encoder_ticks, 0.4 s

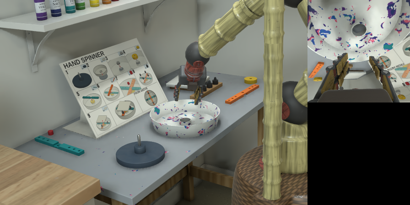R joints -1 -45 77 97 -55 26 -89, 524 -84 91, 55 -35 -76, 66 74 13, 62. Torso joints 31. Base. Camera -615 1110 703, 70 -63 -35, -69 -72 -8
2031,1531,2923,3157,1423,2345,1034,62,31,0,0,2048

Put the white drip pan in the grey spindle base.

2027,1706,2720,3194,1713,2423,790,62,32,0,0,2048
